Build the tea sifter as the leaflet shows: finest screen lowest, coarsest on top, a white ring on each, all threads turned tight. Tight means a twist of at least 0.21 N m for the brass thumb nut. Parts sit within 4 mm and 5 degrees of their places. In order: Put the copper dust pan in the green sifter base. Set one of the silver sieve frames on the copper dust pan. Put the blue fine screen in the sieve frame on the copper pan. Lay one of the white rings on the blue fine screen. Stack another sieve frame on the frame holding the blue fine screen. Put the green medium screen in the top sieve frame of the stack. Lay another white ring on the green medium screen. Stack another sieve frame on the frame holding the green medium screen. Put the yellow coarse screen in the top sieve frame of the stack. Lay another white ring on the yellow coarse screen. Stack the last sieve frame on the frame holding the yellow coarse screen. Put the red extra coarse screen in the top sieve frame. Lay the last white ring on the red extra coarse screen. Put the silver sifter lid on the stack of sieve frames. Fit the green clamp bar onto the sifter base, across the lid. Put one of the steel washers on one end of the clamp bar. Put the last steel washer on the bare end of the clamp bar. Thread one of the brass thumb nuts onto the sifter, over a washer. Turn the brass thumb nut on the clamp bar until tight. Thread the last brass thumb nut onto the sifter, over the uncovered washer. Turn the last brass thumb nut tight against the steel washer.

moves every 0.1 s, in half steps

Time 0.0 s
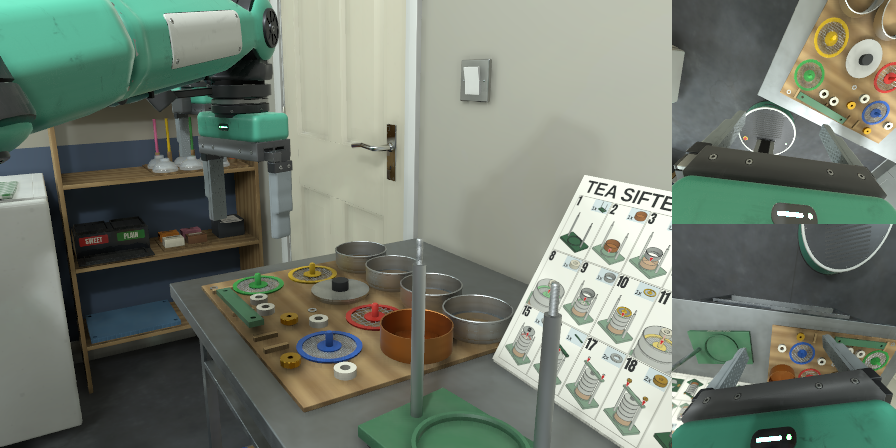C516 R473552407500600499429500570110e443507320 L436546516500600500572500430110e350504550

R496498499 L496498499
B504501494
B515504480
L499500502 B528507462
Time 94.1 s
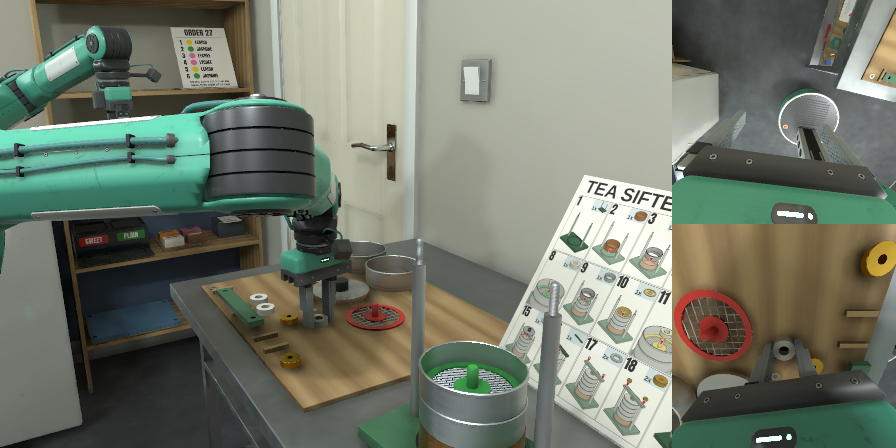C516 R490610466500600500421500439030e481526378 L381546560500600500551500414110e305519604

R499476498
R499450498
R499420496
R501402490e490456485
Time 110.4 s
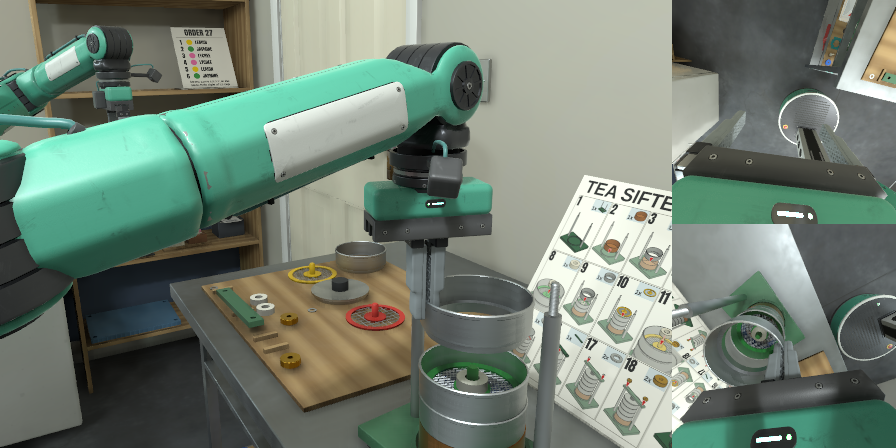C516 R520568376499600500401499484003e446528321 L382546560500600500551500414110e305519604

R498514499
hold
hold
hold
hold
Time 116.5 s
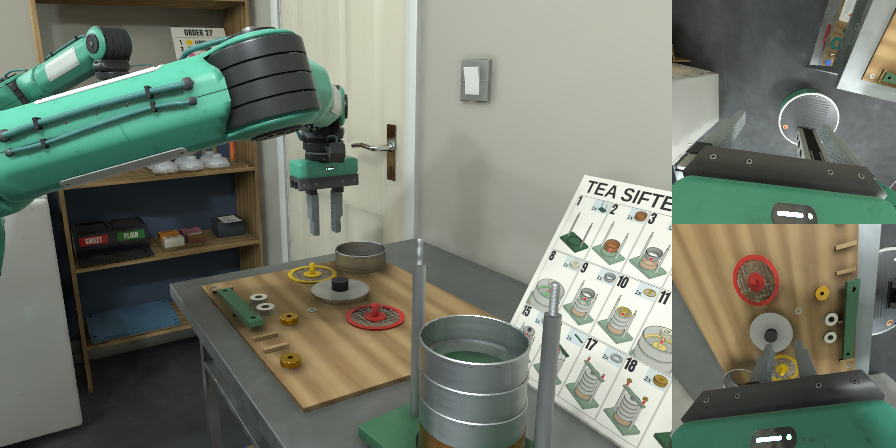C516 R493579491500600499410499457030e480510398 L381546560500600500551500414110e305519604

R475538599502492499500
R475538599502494499500
R475538597502494501500
R476536595500492500500
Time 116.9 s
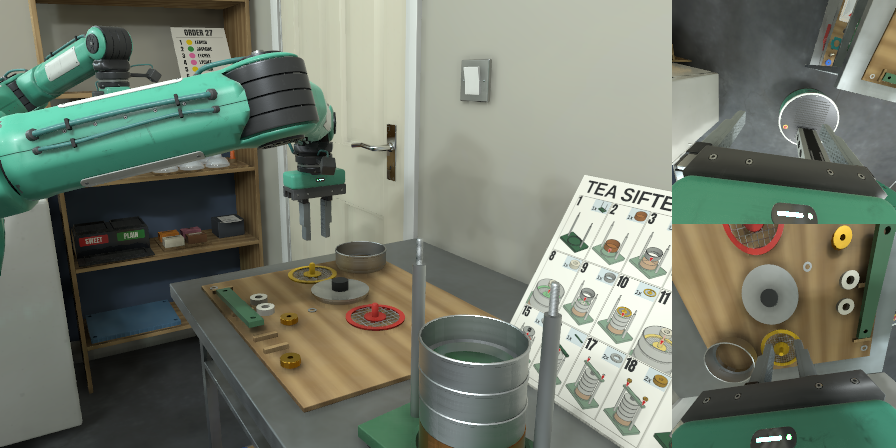C516 R488587513499600499412499452030e479515419 L381546560500600500551500414110e305519604

R478538581
R484544562502496499500
R491542537502496499500
R497534516
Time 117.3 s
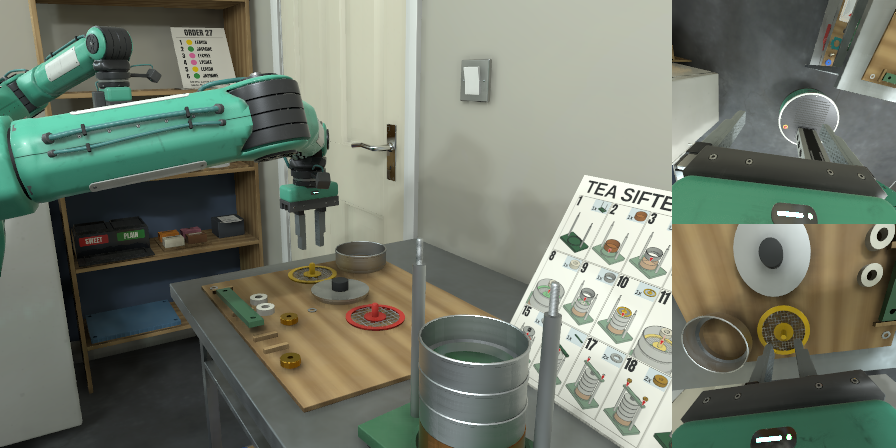C516 R486596525500600499414500449030e476521434 L381546560500600500551500414110e305519604

R497522503
R499508498
hold
hold
hold
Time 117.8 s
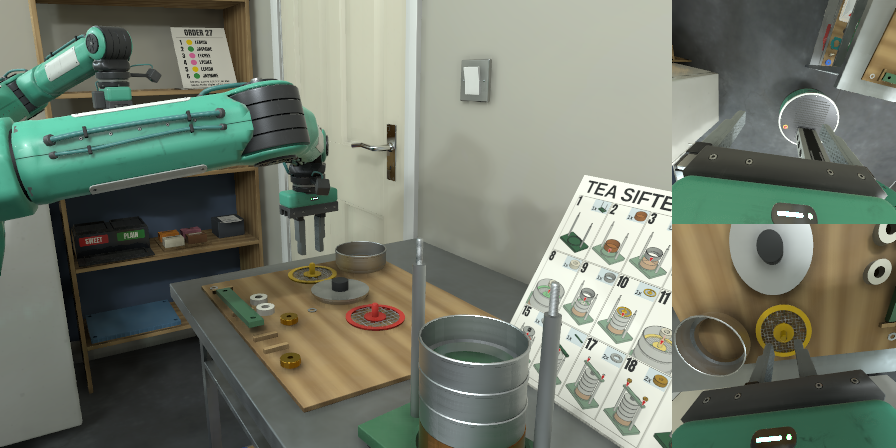C516 R486598525500600500414500449030e476523435 L381546560500600500551500414110e305519604

hold
hold
R502500494
hold
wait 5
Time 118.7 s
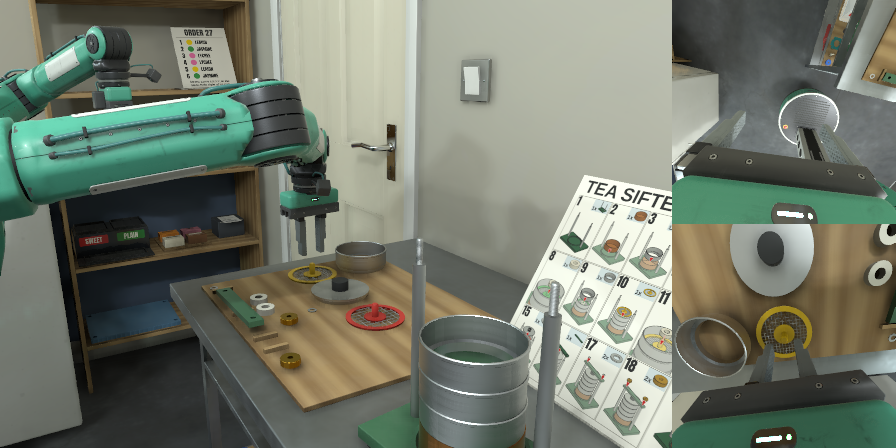C516 R486599525500600500414500449030e476523434 L381546560500600500551500414110e305519604

R499514496
R499530496
R499536496
R501530498
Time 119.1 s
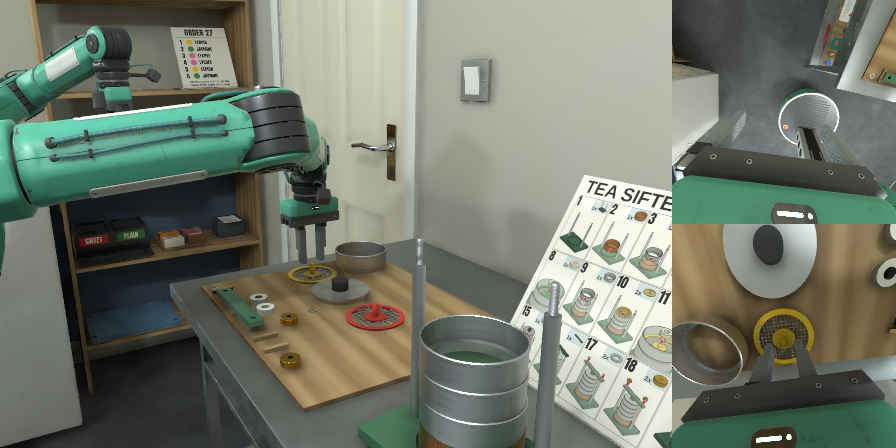C516 R486604525500600500414500449030e476526435 L381546560500600500551500414110e305519604

R501526496
R499520496
R499510498
hold
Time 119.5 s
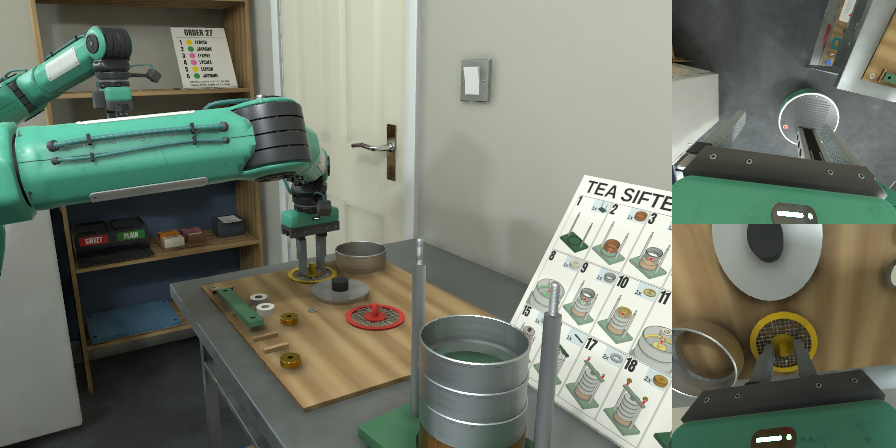C516 R486609524500600500414500449030e476528435 L381546560500600500551500414110e305519604

hold
R499498498500500500470
hold
hold
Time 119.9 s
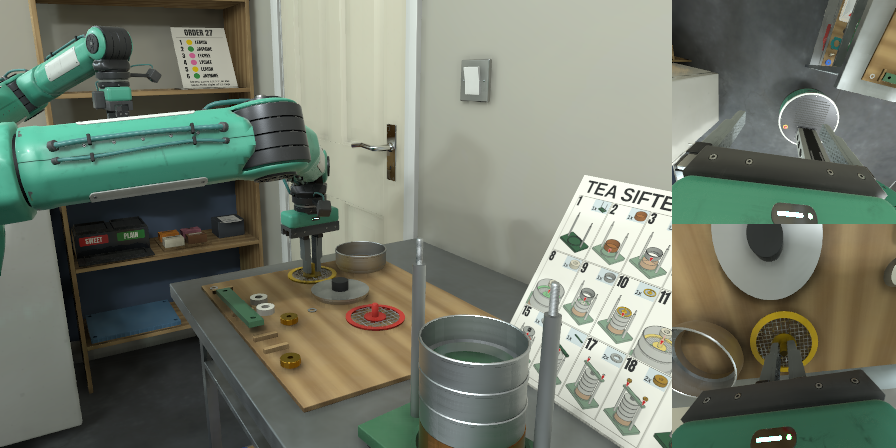C516 R486609525500600500414500449010e476528435 L381546560500600500551500414110e305519604

hold
hold
hold
R501476496
R501450496
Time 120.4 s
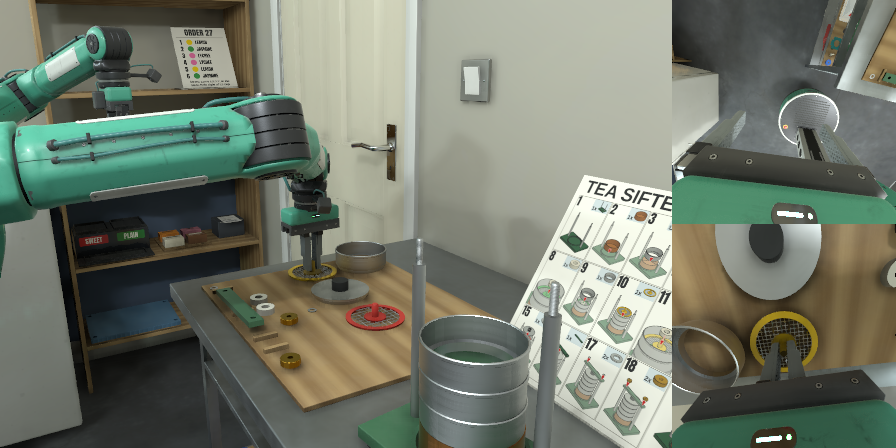C516 R486605525500600500414500449010e476528435 L381546560500600500551500414110e305519604

R499420496
R501404490
R512404468500502500500
R523418442500504500500
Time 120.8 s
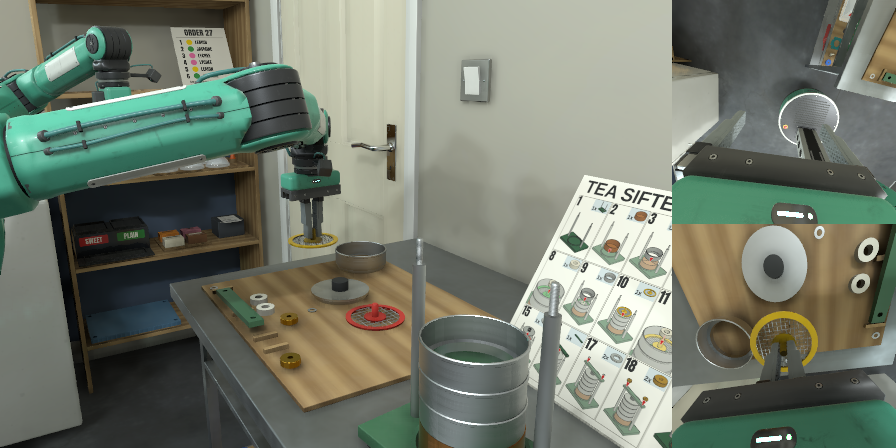C516 R488587520501600500413500450010e477518430 L381546560500600500551500414110e305519604

R537434419500506500500
R540450408499508502500
R541462406499508502500e511478415
R544462402500508500500
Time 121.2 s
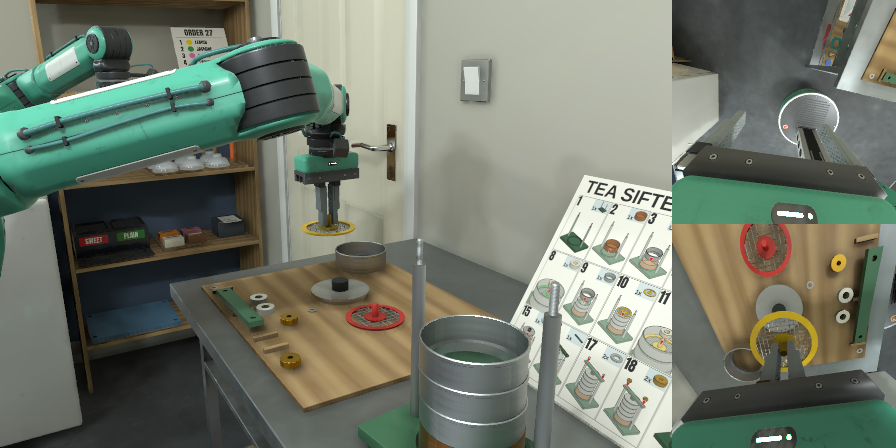C516 R496577501500600500411500455010e480512413 L381546560500600500551500414110e305519604

R541460404500506500500
R541460404500506500500
R544460402500508500500
R543462404498508499500
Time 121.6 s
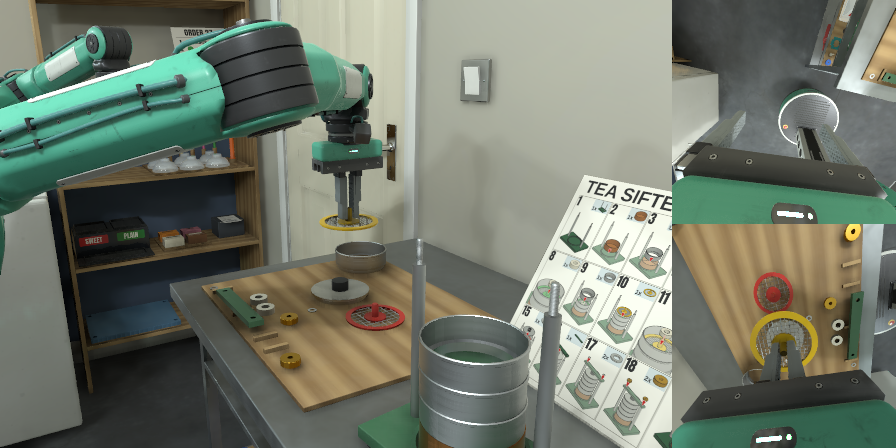C516 R505569481500600501408500460010e480509393 L381546560500600500551500414110e305519604

R541462406498506499500
R541460406500506500500
R541460404500508500500e485492431
R543460404500508500500e483492437
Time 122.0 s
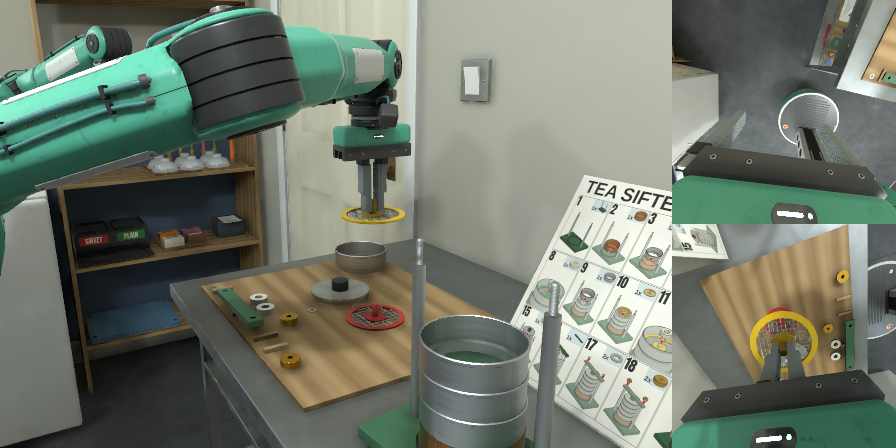C516 R514561461500600500407500464010e477507377 L381546560500600500551500414110e305519604

R541462404498508499500e484496443
R541462404498508499500e483500445
R541460406500506500500e483500451
R541460404500506500500e484500456
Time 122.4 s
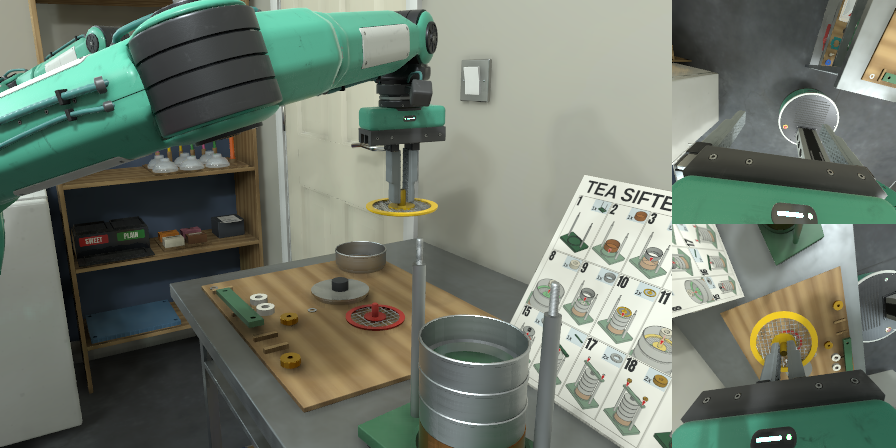C516 R523553441500600500405500469010e473507365 L381546560500600500551500414110e305519604

R539462403500508500500e483500458
R537464403498508499500
R532470399498508499500
R523476396500508500500
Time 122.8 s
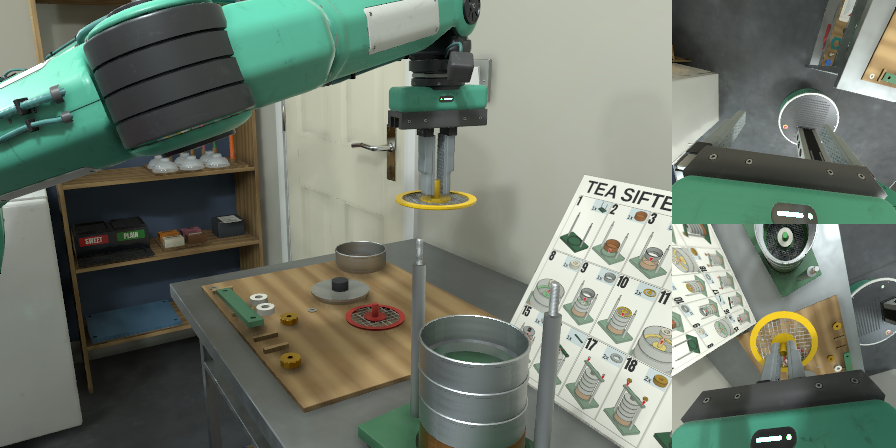C516 R531546420500600500403500475010e469507354 L382546560500600500551500414110e305519604

R514486391500506500500
R508490388500506500500
R503496390500508500500
R501500392498508499500
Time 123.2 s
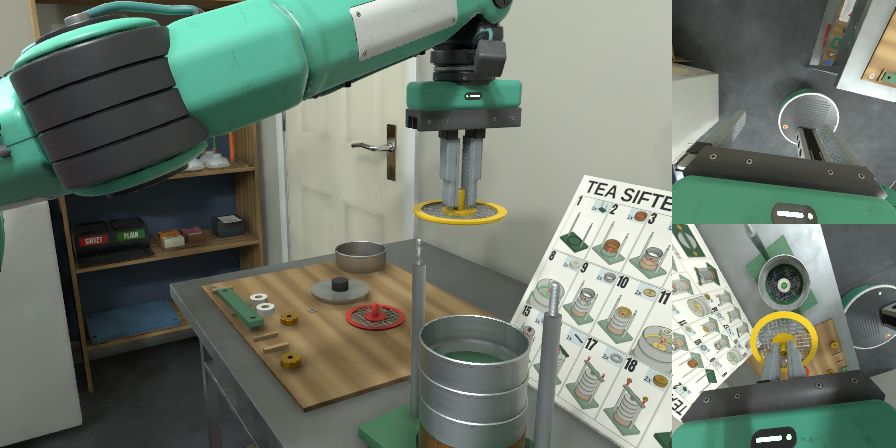C516 R533545396500600501402500480010e462512342 L382546560500600500551500414110e305519604

R500514396498508499500e467520450
R501532406498508499500
R499560433
R498582464
